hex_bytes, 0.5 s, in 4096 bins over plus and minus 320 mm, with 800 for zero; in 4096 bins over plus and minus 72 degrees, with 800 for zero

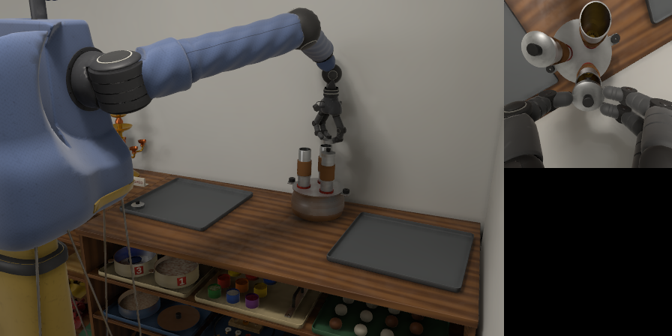R 308 529 1893, 1 100 1, -49 0 87, 44, tips 0 -35 160, 15 32 160, -15 31 160. Base. Camera 823, 0 32 95, 100 1 0

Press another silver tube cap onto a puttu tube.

83D801816800800800CEE8008197EE8007E57ED8007EE7F4800800800
